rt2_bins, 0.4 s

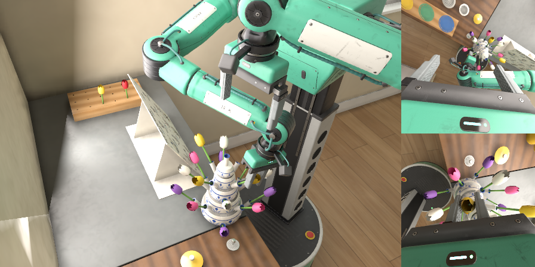R 416 145 1051, 19 -9 -98, 94 -26 20, 25. L 541 181 1419, 1 -1 -100, 0 -100 1, 110. Base. Camera 988 508 1862, -51 -52 -69, -73 69 2

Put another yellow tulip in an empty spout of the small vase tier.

0 128 127 128 128 128 128 200 128 128 128 128 128 128 0 128 128 128
